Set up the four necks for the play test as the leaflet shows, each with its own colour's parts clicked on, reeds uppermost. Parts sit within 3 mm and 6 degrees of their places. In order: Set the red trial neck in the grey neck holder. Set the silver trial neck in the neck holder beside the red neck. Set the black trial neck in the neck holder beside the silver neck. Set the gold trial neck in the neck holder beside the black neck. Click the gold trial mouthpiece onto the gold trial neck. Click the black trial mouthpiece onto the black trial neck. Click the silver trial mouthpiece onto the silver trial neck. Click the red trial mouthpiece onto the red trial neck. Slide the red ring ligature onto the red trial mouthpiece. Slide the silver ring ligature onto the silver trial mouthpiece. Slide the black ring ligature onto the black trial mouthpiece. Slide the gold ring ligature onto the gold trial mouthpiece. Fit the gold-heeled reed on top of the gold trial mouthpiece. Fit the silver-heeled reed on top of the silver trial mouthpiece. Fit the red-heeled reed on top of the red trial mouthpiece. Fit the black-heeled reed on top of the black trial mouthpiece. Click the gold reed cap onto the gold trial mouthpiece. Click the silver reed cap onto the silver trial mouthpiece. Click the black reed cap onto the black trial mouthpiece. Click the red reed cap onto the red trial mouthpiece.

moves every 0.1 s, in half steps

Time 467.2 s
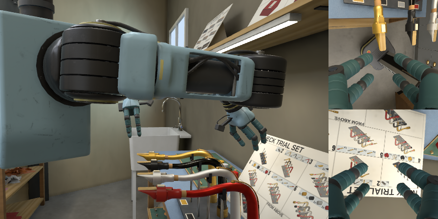C504 R574537450552583522462500592045t519469631i519530631m481530631r481469631e540492361 L471535482517587454504452412030t519523631i519477631m481477631r481524631e388500492

R538506500501498492500
R511502497
Re499496502
hold
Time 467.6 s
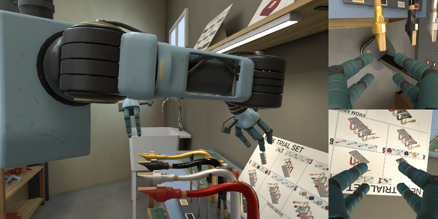C504 R577538450554581522461500592045t519469631i519530631m481530631r481469631e540493361 L471535482517587454504452412030t519523631i519477631m481477631r481524631e388500492

hold
hold
hold
B501503499
L499498497 B504508498
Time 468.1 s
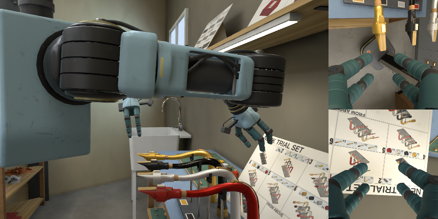C504 R577538450554581523461500592045t519469631i519530631m481530631r481469631e540492362 L471535482517587454504452412030t519523631i519477631m481477631r481524631e388500493

B507514496
B510520495
B512526494
B515532492
